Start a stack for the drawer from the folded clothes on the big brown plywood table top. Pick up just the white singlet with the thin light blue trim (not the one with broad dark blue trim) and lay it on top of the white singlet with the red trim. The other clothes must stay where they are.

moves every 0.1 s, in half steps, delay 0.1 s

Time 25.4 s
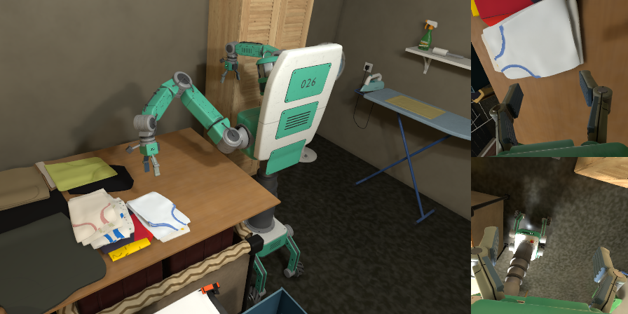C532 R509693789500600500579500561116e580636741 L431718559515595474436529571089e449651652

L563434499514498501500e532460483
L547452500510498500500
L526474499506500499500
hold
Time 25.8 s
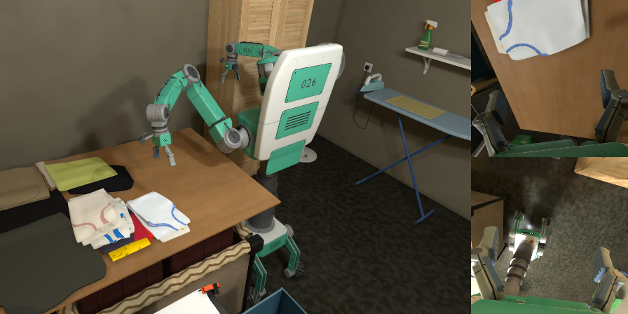C532 R509693789500600500579500561116e580636741 L444705559513598484434521572116e456641649

hold
hold
hold
hold
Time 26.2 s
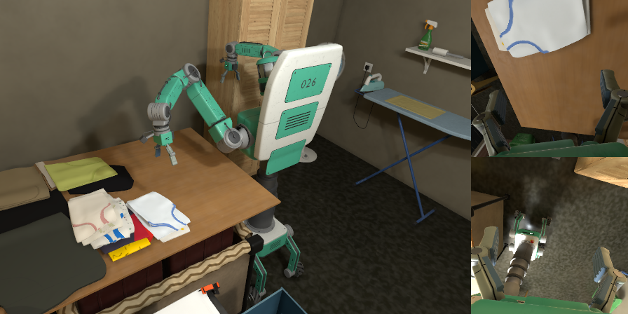C532 R509693789500600500579500561116e580636741 L445704559514598485434521572116e457641649

hold
hold
hold
hold
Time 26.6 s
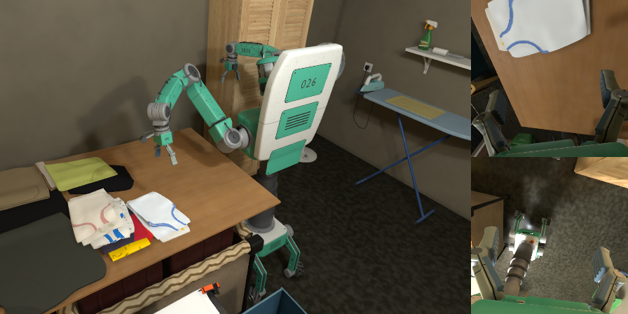C532 R509693789500600500579500561116e580636741 L445704559514598485434521572116e457641649

hold
hold
hold
hold
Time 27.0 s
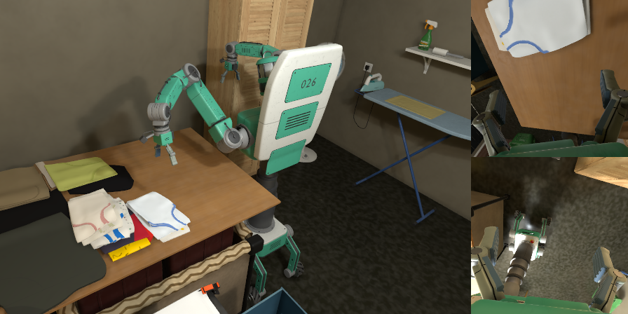C532 R509693789500600500579500561116e580636741 L445704559514598485434521572116e457641649

done
